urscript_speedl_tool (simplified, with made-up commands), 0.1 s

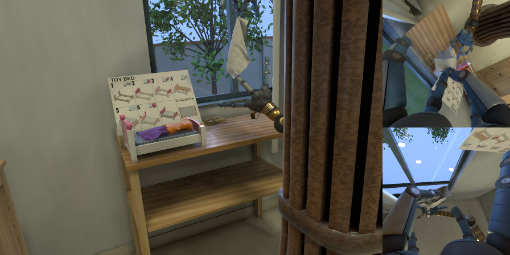R 216 119 1204, -51 -63 58, -43 -39 -81, 50, tips 0 -35 179, 146 0 158, 0 35 179, -146 0 157. L 239 -173 1281, 0 100 0, 57 0 -82, 0, tips 0 12 182, 115 0 177, -1 -7 182, -115 0 177. Base. Camera 1144, -2 26 97, 100 8 0

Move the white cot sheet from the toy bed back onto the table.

right: speedl(in_tool([-0.001, 0.002, 0.044, 0.00, 0.00, 0.00]), a=5)
right: rq_move(190)
right: set_thumb([0.000, 0.000, 0.000])
right: set_index([0.000, 0.000, 0.000])
right: set_middle([0.000, 0.000, 0.000])
right: set_ring([0.000, 0.000, 0.000])
left: speedl(in_tool([0.000, 0.000, 0.000, 0.00, 0.00, 0.00]), a=5)
left: rq_move(255)
left: set_thumb([0.000, 0.000, 0.000])
left: set_index([0.000, 0.000, 0.000])
left: set_middle([0.000, 0.000, 0.000])
left: set_ring([0.000, 0.000, 0.000])
set_base([0.000, 0.000, 0.00])
